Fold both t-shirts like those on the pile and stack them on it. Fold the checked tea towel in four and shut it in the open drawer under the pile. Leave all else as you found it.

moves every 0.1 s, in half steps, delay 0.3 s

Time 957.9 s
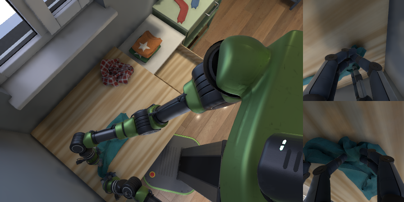C574 R431781246503600501453501589029t500476646i512523647m488522646e501698280 L446778219464590525410473466000t500499644i512499646m488501646e552706167

Rt500513495i500489497m500489497
R501498502t500506499i500494499m500493499
Rt500504500i500495499
R499498503t500501501i500497500m500498500
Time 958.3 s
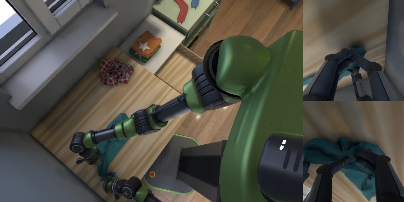C574 R431781246503600501453501589002t500492640i512511643m488511643e500697280 L446778219464590525410473466000t500499644i512499646m488501646e552706167

Rt500508497i500492497m500492497
Rt500514493i500487495m500488495
R500500504t500515492i500487494m500487494
Ri500487495
R500498504
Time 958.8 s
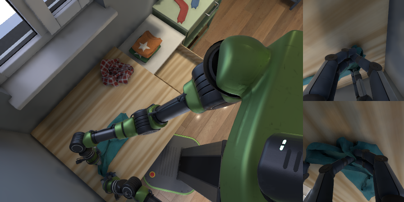C574 R431781246503600501453501589000t500494641i512508644m488508644e500697280 L446778219464590525410473466000t500499644i512499646m488501646e552706167

Lm500519489
R501498502i500487494m500487495
hold
Lt500506502i500497501m500495501
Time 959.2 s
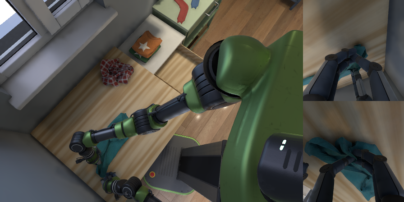C574 R430781247503600501453501589000t500495640i512506644m488507643e500697281 L446778219464590525410473466000t500499644i512499646m488501646e552706167

R501498502t500515492i500487494
hold
hold
Rm500487494 Lt500501500i500500499m500499500
Ri500486494 Lt500502500i500499500
